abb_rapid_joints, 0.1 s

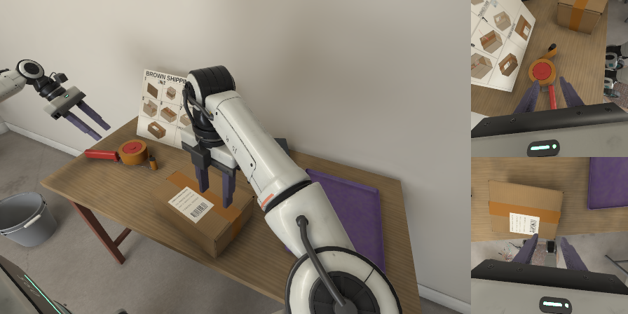R joints 119 24 -91 83 -65 103 67, 461 -102 233, 0 1 -100, -10 -100 -1, 60. L joints 109 69 -101 60 125 -88 109, 528 462 148, 25 -51 -82, -89 -45 0, 54. Torso joints 229. Base. Camera 201 -299 642, 65 37 -67, 51 -86 3
T_ROB_R: MoveAbsJ [118.6,24.1,-91.0,82.7,-65.0,103.2,67.1], vmax, fine, tool0;
T_ROB_R: g_MoveTo 60.2;
T_ROB_L: MoveAbsJ [109.3,68.9,-101.5,59.7,125.4,-88.1,109.4], vmax, fine, tool0;
T_ROB_L: g_MoveTo 53.9;
Set_torso [229.2];
Set_base [0.0,0.0,0.0];

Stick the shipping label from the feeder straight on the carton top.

Stop;
